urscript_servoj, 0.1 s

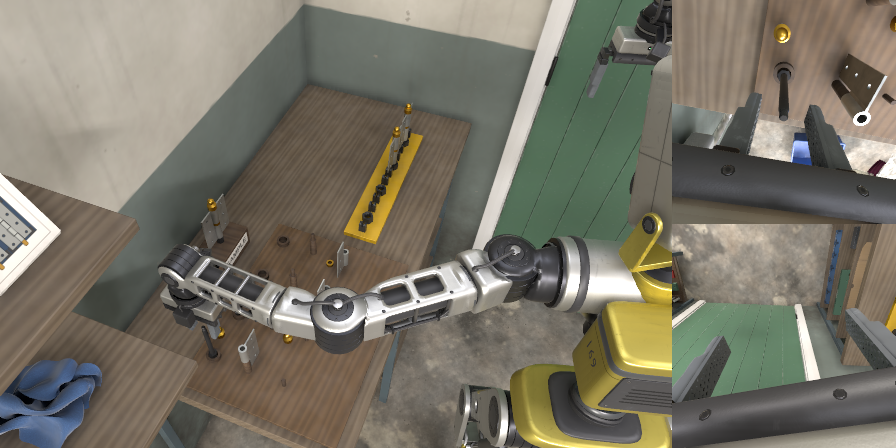R joints 151 -1 -126 59 -22 101 -134, 403 -4 477, 0 0 -100, 0 100 0, 110. L joints 94 119 -93 48 -92 89 -86, 3 772 135, 0 0 -100, -27 -96 0, 42. Torso joints 423. Base. Camera -503 453 1082, 65 7 -76, 11 -99 0
servoj([2.6407, -0.0260, -2.2058, 1.0249, -0.3904, 1.7679, -2.3448]) # right
rq_move(0) # right
servoj([1.6451, 2.0686, -1.6151, 0.8373, -1.6122, 1.5607, -1.5076]) # left
rq_move(157) # left
set_torso([0.423])
set_base([0.000, 0.000, 0.0000])

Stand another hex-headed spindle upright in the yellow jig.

servoj([2.6409, -0.0253, -2.2059, 1.0257, -0.3905, 1.7674, -2.3448]) # right
servoj([1.7144, 2.0652, -1.7491, 0.8218, -1.5873, 1.4852, -1.5057]) # left
set_base([0.000, 0.000, -0.0001])
